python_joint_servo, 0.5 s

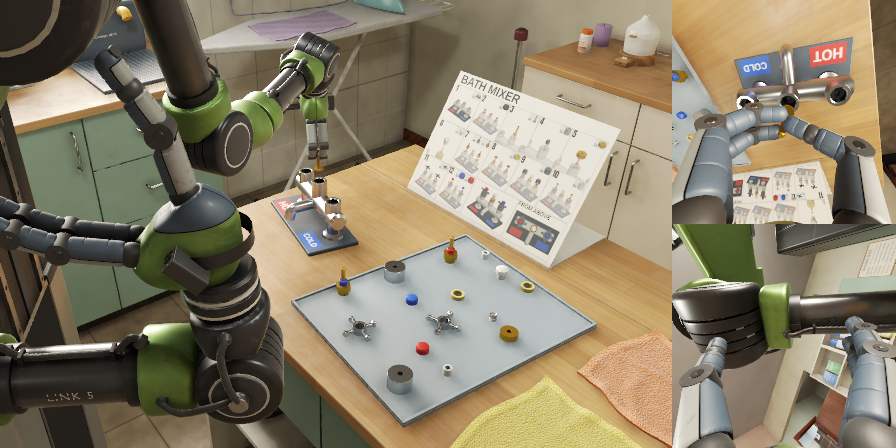R joints 2 -44 135 0 95 0, 76 -219 1464, -72 3 69, -69 2 -72, 126, tips 0 -75 146, 12 74 147, -12 74 147. L joints 57 10 91 -19 -75 -144, 323 637 1020, 1 -13 -99, -4 99 -13, 0, tips 0 8 130, 12 -6 129, -12 -9 131. Torso joints 843. Base. Camera 220 -660 1666, 10 84 -53, 99 -11 0
right.servo_j([0.037, -0.775, 2.359, -0.003, 1.665, 0.001])
right.gripper.move(0.126)
right.move_thumb(0.000, -0.075, 0.146)
right.move_index(0.012, 0.074, 0.147)
right.move_middle(-0.012, 0.074, 0.147)
left.servo_j([0.994, 0.181, 1.582, -0.328, -1.301, -2.505])
left.gripper.move(0.000)
left.move_thumb(0.000, 0.008, 0.130)
left.move_index(0.012, -0.006, 0.129)
left.move_middle(-0.012, -0.009, 0.131)
torso.move(0.843)
base.move(0.000, 0.000, 0.000)

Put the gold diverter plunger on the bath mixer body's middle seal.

right.servo_j([0.036, -0.776, 2.359, -0.003, 1.665, 0.000])
left.servo_j([0.995, 0.174, 1.545, -0.332, -1.258, -2.491])
left.move_thumb(0.000, 0.006, 0.129)
left.move_index(0.012, -0.005, 0.129)
left.move_middle(-0.012, -0.005, 0.129)
